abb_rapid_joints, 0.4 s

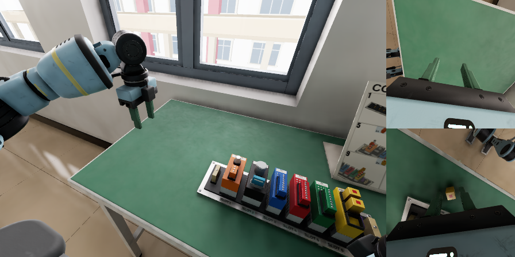R joints 113 51 -83 129 -94 93 -143, 399 -197 28, -1 0 -100, -66 75 1, 41. L joints 124 55 -76 91 91 -106 -55, 550 359 147, 1 0 -100, 100 -1 1, 53. Torso joints 324. Base. Camera 219 37 439, 73 34 -60, 42 -91 0
T_ROB_R: MoveAbsJ [113.1,51.0,-83.4,129.3,-94.2,93.1,-143.3], vmax, fine, tool0;
T_ROB_R: g_MoveTo 40.8;
T_ROB_L: MoveAbsJ [124.4,55.0,-75.6,90.7,91.0,-105.7,-54.5], vmax, fine, tool0;
T_ROB_L: g_MoveTo 52.9;
Set_torso [323.9];
Set_base [0.0,0.0,0.0];

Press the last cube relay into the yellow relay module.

T_ROB_R: g_MoveTo 3.4;
